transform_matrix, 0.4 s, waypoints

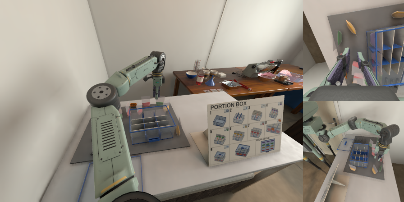R 773 -260 153, -1 0 -100, -94 34 1, 20. Base. Camera 238 -29 542, 75 -27 -60, -34 -94 0
matrix: -0.339 -0.941 -0.015 0.773 -0.941 0.339 -0.002 -0.260 0.007 0.013 -1.000 0.153; gripper: 0.020
base: 0.000 0.000 0.000

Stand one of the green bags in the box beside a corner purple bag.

matrix: -0.419 -0.908 0.004 0.820 -0.908 0.419 -0.001 -0.308 -0.001 -0.004 -1.000 0.145
